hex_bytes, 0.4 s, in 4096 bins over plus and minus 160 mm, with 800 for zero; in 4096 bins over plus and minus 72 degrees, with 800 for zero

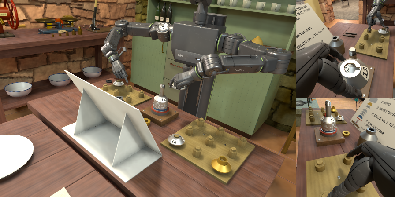R -87 473 1188, 52 85 6, 12 0 -99, 59, tips 13 -9 104, 12 87 104, 5 36 62, -8 34 55, -18 33 50. L 173 395 941, -2 85 53, 100 0 5, 45, tips 12 2 105, 12 -76 106, 5 -37 54, -9 -34 48, -18 -34 43. Base. Camera 1346, 3 45 89, 100 -8 0

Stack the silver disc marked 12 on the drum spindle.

59E4348DA86F80575944C8008008008008008008008008008008008008008008008A856F8E775980190CA10800800800800800800800800800800800800800800800800800800
